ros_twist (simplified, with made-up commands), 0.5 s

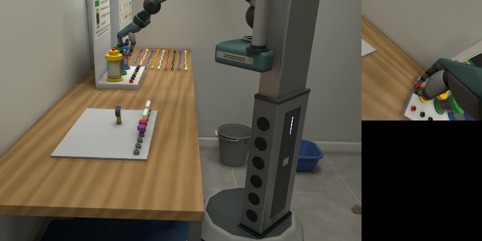R 479 390 191, 0 0 -100, 75 66 0, 3, tips 15 33 124, 16 58 126, 7 44 64. Base. Camera -828 1379 518, 65 -67 -37, -71 -70 3

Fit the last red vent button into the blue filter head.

twist: {linear: {x: 0.236, y: -0.154, z: 0.049}, angular: {x: 0.00, y: 0.00, z: -0.44}}
gripper: {position: 0.000}
thumb: {thumb_x: 0.000, thumb_y: 0.000, thumb_z: 0.000}
index: {index_x: 0.000, index_y: 0.000, index_z: 0.000}
middle: {middle_x: 0.000, middle_y: 0.000, middle_z: 0.000}
cmd_vel: {linear: {x: 0.000, y: 0.000}, angular: {z: 0.000}}
